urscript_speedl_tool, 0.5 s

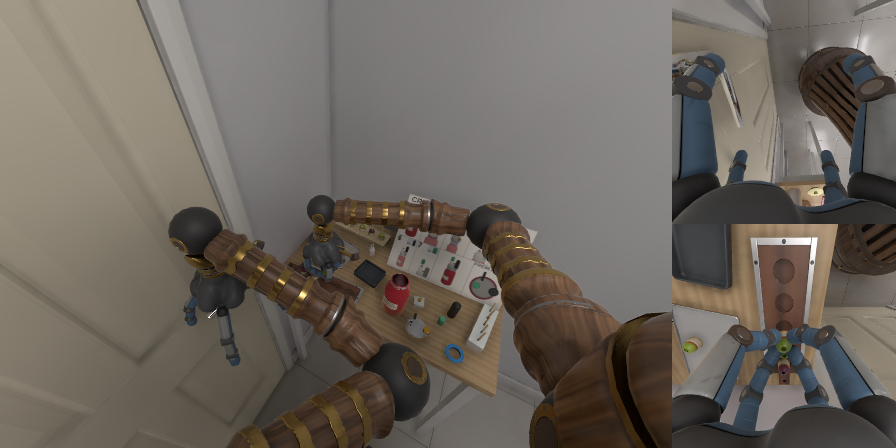R -38 731 539, 0 100 0, -96 0 -27, 17, tips 0 -19 179, 19 0 179, 0 18 179, -19 0 179. L -240 589 313, 0 100 0, 98 0 19, 195, tips 0 110 179, 110 0 179, 0 -110 179, -110 0 179. Base. Camera 811, 0 68 73, 100 0 0

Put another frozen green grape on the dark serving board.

speedl(in_tool([-0.001, 0.000, 0.064, 0.00, 0.00, 0.00]), a=5) # right
rq_move(252) # right
set_thumb([0.000, 0.000, 0.000]) # right
set_index([0.000, 0.000, 0.000]) # right
set_middle([0.000, 0.000, 0.000]) # right
set_ring([0.000, 0.000, 0.000]) # right
speedl(in_tool([0.000, 0.000, 0.000, 0.00, 0.00, 0.00]), a=5) # left
rq_move(0) # left
set_thumb([0.000, 0.000, 0.000]) # left
set_index([0.000, 0.000, 0.000]) # left
set_middle([0.000, 0.000, 0.000]) # left
set_ring([0.000, 0.000, 0.000]) # left
set_base([0.000, 0.000, 0.000])
